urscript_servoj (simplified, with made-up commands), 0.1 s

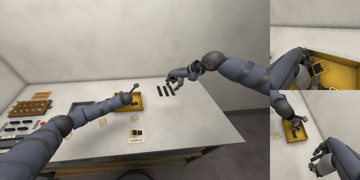R joints 87 60 -85 108 88 -56 3, 537 -200 221, 0 0 -100, 70 71 0, 12, tips 15 28 124, 16 66 125, 6 44 74, -10 40 66, -22 39 60. L joints 50 18 -73 82 10 -81 119, 624 64 5, 28 -26 -92, -68 -73 0, 28, tips 16 -17 106, 16 -76 108, 6 -43 74, -10 -41 65, -22 -40 59. Torso joints 768. Base. Head 0 46. Camera 131 0 620, 69 0 -72, 0 -100 0
right: servoj([1.5205, 1.0493, -1.4822, 1.8860, 1.5316, -0.9769, 0.0497])
right: rq_move(223)
right: set_thumb([0.015, 0.028, 0.124])
right: set_index([0.016, 0.066, 0.125])
right: set_middle([0.006, 0.044, 0.074])
right: set_ring([-0.010, 0.040, 0.066])
right: set_little([-0.022, 0.039, 0.060])
left: servoj([0.8756, 0.3096, -1.2795, 1.4367, 0.1812, -1.4148, 2.0772])
left: rq_move(182)
left: set_thumb([0.016, -0.017, 0.106])
left: set_index([0.016, -0.076, 0.108])
left: set_middle([0.006, -0.043, 0.074])
left: set_ring([-0.010, -0.041, 0.065])
left: set_little([-0.022, -0.040, 0.059])
set_torso([0.768])
set_base([0.000, 0.000, 0.0000])
set_head([0.0005, 0.8041])

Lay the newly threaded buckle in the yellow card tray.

right: servoj([1.5205, 1.0498, -1.4822, 1.8868, 1.5313, -0.9768, 0.0502])
right: set_index([0.015, 0.066, 0.125])
left: servoj([0.9095, 0.3252, -1.2415, 1.5136, 0.2154, -1.4948, 2.0410])
left: set_thumb([0.016, -0.017, 0.107])
left: set_index([0.016, -0.077, 0.108])
left: set_ring([-0.010, -0.040, 0.066])
left: set_little([-0.021, -0.040, 0.059])
set_base([0.000, 0.000, -0.0003])
